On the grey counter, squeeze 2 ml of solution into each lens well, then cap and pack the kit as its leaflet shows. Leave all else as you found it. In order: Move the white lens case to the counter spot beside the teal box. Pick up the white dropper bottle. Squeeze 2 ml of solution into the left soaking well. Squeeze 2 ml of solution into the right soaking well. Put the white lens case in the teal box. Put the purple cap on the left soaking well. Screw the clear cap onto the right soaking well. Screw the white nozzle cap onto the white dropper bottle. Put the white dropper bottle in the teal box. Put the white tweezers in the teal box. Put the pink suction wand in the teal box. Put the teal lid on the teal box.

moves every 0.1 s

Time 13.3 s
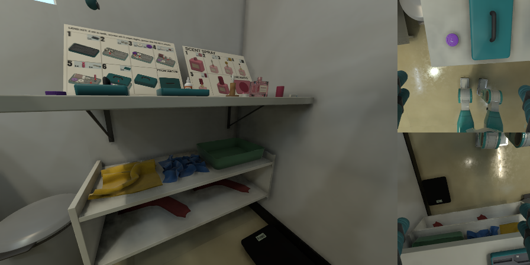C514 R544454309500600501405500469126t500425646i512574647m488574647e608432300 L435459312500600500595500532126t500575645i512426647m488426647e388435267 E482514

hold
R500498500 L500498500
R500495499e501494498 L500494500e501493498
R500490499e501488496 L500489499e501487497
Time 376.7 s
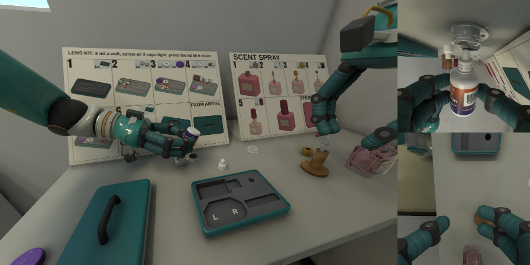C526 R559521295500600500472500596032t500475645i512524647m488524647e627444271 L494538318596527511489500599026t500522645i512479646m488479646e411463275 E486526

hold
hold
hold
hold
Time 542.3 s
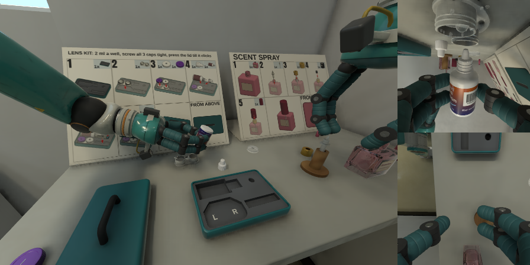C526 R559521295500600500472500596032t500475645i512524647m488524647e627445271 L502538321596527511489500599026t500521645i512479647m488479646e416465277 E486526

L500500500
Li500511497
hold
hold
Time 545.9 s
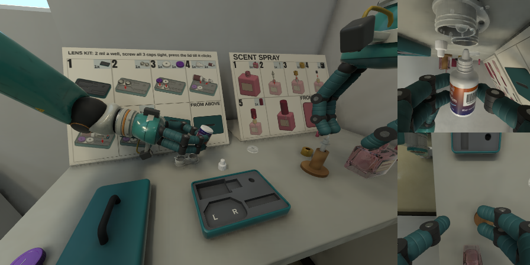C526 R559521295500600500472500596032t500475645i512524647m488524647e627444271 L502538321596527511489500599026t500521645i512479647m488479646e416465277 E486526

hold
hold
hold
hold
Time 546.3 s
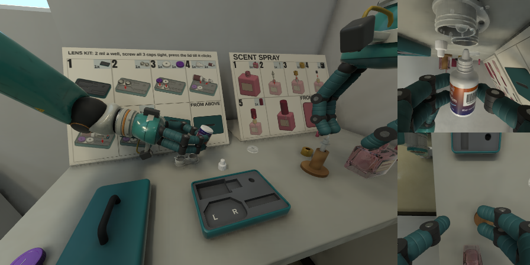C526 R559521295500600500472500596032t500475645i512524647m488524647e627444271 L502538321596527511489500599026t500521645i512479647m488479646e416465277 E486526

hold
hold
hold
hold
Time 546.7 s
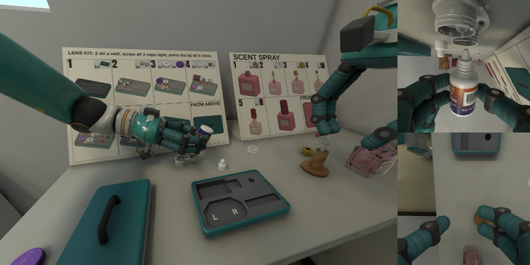C526 R559521295500600500472500596032t500475645i512524647m488524647e627444271 L502538321596527511489500599026t500521645i512479647m488479646e416465277 E486526

hold
hold
hold
hold
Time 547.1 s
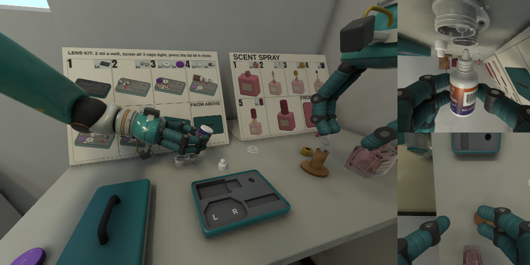C526 R559521295500600500472500596032t500475645i512524647m488524647e627444271 L502538321596527511489500599026t500521645i512479647m488479646e416465277 E486526

hold
hold
hold
hold
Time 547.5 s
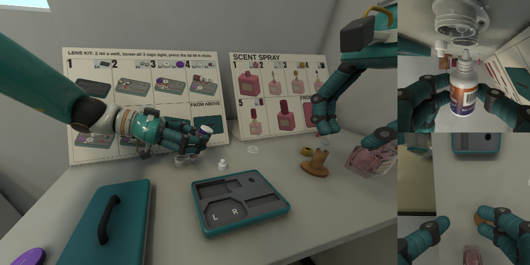C526 R559521295500600500472500596032t500475645i512524647m488524647e627444271 L502538321596527511489500599026t500521645i512479647m488479646e416465277 E486526

hold
hold
hold
hold
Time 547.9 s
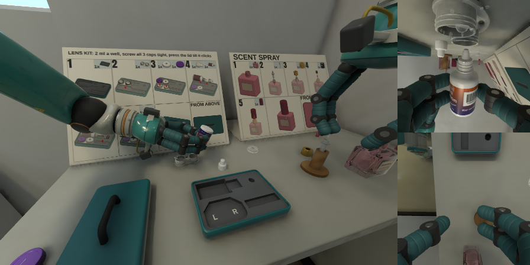C526 R559521295500600500472500596032t500475645i512524647m488524647e627444271 L502538321596527511489500599026t500521645i512479647m488479646e416465277 E486526

hold
hold
hold
hold
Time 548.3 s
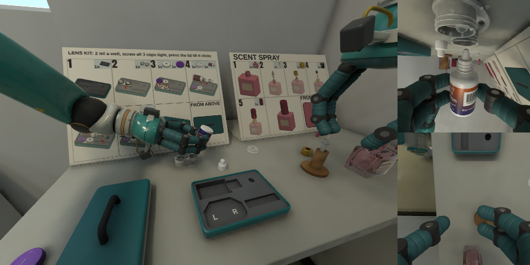C526 R559521295500600500472500596032t500475645i512524647m488524647e627444271 L502538321596527511489500599026t500521645i512479647m488479646e416465277 E486526

hold
hold
hold
hold
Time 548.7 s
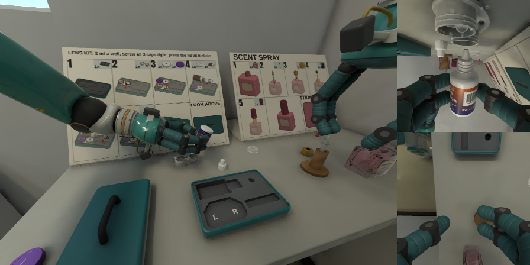C526 R559521295500600500472500596032t500475645i512524647m488524647e627444271 L502538321596527511489500599026t500521645i512479647m488479646e416465277 E486526

hold
hold
hold
hold
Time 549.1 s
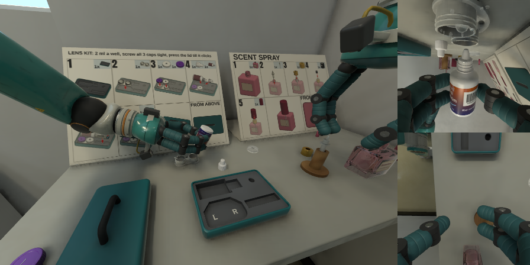C526 R559521295500600500472500596032t500475645i512524647m488524647e627444271 L502538321596527511489500599026t500521645i512479647m488479646e416465277 E486526

hold
hold
hold
hold
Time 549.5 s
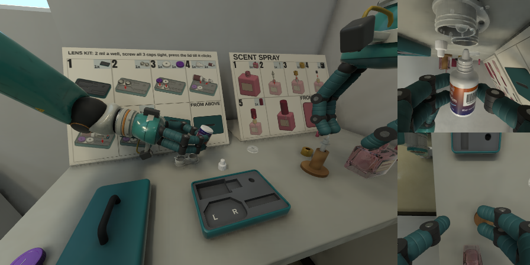C526 R559521295500600500472500596032t500475645i512524647m488524647e627444271 L502538321596527511489500599026t500521645i512479647m488479646e416465277 E486526

hold
Li500511496m500509498
hold
hold
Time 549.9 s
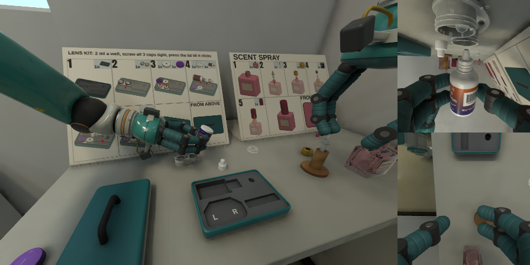C526 R559521295500600500472500596032t500475645i512524647m488524647e627444271 L502538321596527511489500599026t500522645i512479647m488478647e416465277 E486526

hold
hold
hold
hold
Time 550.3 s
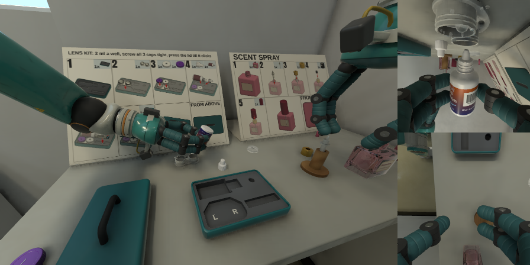C526 R559521295500600500472500596032t500475645i512524647m488524647e627444271 L502538321596527511489500599026t500522645i512479646m488479647e416465277 E486526

hold
hold
hold
hold
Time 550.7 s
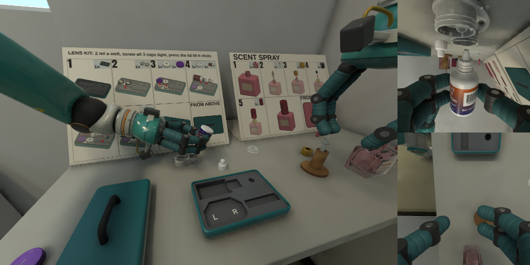C526 R559521295500600500472500596032t500475645i512524647m488524647e627444271 L502538321596527511489500599026t500522645i512479646m488479647e416465277 E486526

hold
hold
hold
hold
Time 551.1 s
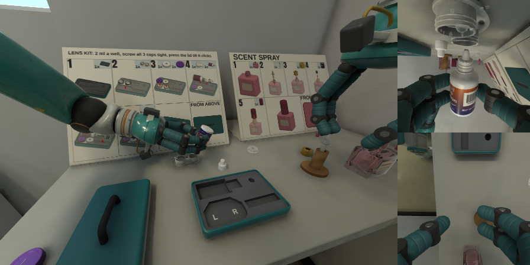C526 R559521295500600500472500596032t500475645i512524647m488524647e627444271 L502538321596527511489500599026t500522645i512479646m488479647e416465277 E486526

hold
hold
hold
hold
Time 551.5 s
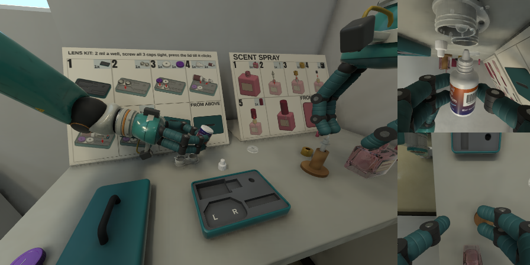C526 R559521295500600500472500596032t500475645i512524647m488524647e627444271 L502538321596527511489500599026t500522645i512479646m488479647e416465277 E486526

hold
hold
hold
hold
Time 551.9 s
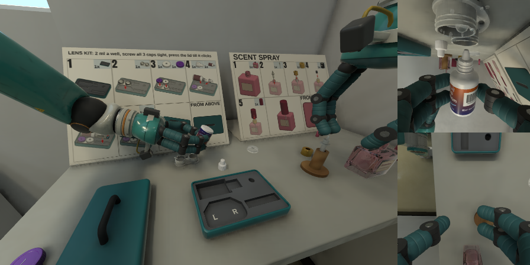C526 R559521295500600500472500596032t500475645i512524647m488524647e627444271 L502538321596527511489500599026t500522645i512479646m488479647e416465277 E486526

hold
hold
hold
hold
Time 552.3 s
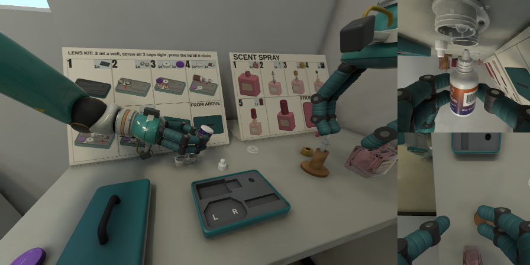C526 R559521295500600500472500596032t500475645i512524647m488524647e627444271 L502538321596527511489500599026t500522645i512479646m488479647e416465277 E486526

hold
hold
hold
hold
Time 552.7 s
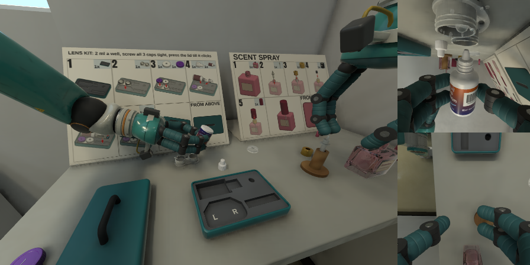C526 R559521295500600500472500596032t500475645i512524647m488524647e627444271 L502538321596527511489500599026t500522645i512479646m488479647e416465277 E486526

hold
hold
hold
hold
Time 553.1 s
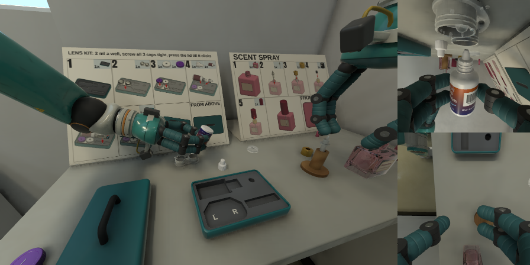C526 R559521295500600500472500596032t500475645i512524647m488524647e627444271 L502538321596527511489500599026t500522645i512479646m488479647e416465277 E486526

hold
hold
hold
hold
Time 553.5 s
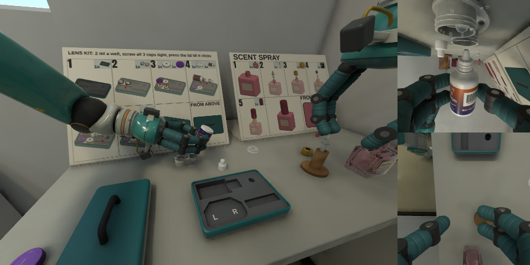C526 R559521295500600500472500596032t500475645i512524647m488524647e627444271 L502538321596527511489500599026t500522645i512479646m488479647e416465277 E486526

hold
hold
hold
hold
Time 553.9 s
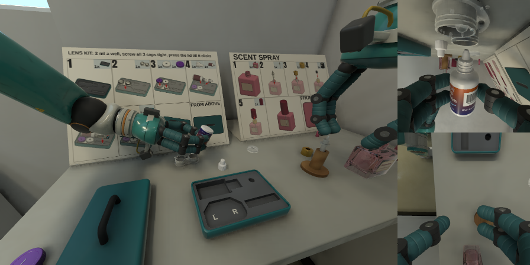C526 R559521295500600500472500596032t500475645i512524647m488524647e627444271 L502538321596527511489500599026t500522645i512479646m488479647e416465277 E486526

hold
hold
hold
hold
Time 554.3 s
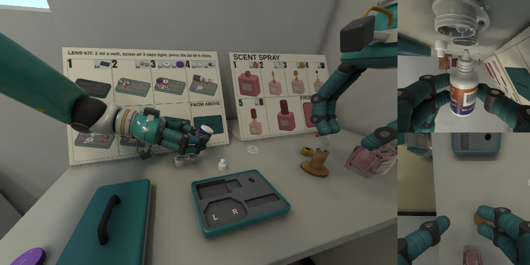C526 R559521295500600500472500596032t500475645i512524647m488524647e627444271 L502538321596527511489500599026t500522645i512479646m488479647e416465277 E486526

hold
hold
hold
hold
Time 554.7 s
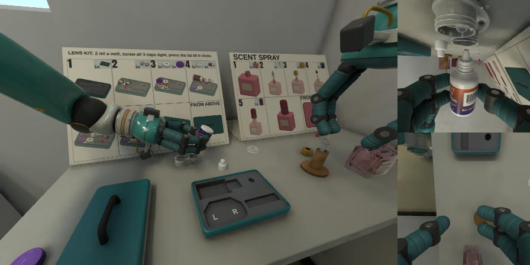C526 R559521295500600500472500596032t500475645i512524647m488524647e627444271 L502538321596527511489500599026t500522645i512479646m488479647e416465277 E486526

hold
hold
hold
hold
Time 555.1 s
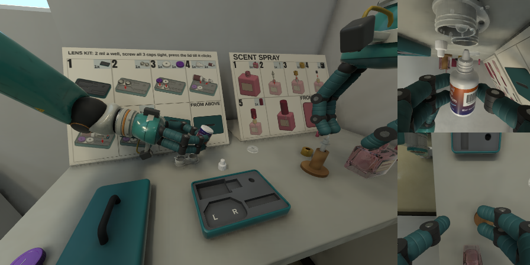C526 R559521295500600500472500596032t500475645i512524647m488524647e627444271 L502538321596527511489500599026t500522645i512479646m488479647e416465277 E486526

hold
hold
hold
hold
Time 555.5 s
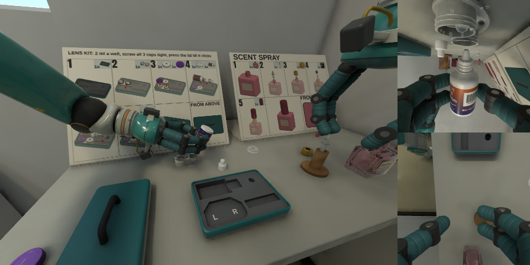C526 R559521295500600500472500596032t500475645i512524647m488524647e627444271 L502538321596527511489500599026t500522645i512479646m488479647e416465277 E486526

hold
hold
hold
hold
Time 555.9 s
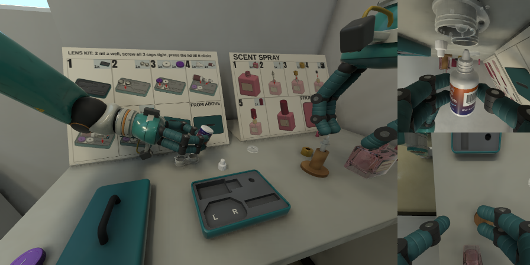C526 R559521295500600500472500596032t500475645i512524647m488524647e627444271 L502538321596527511489500599026t500522645i512479646m488479647e416465277 E486526

hold
hold
hold
hold
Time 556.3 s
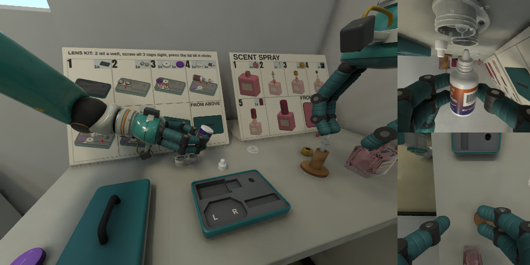C526 R559521295500600500472500596032t500475645i512524647m488524647e627444271 L502538321596527511489500599026t500522645i512479646m488479647e416465277 E486526

hold
hold
hold
hold
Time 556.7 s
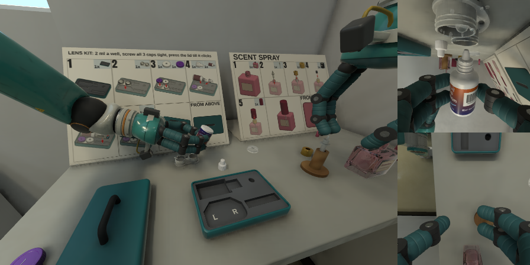C526 R559521295500600500472500596032t500475645i512524647m488524647e627444271 L502538321596527511489500599026t500522645i512479646m488479647e416465277 E486526

hold
hold
hold
hold
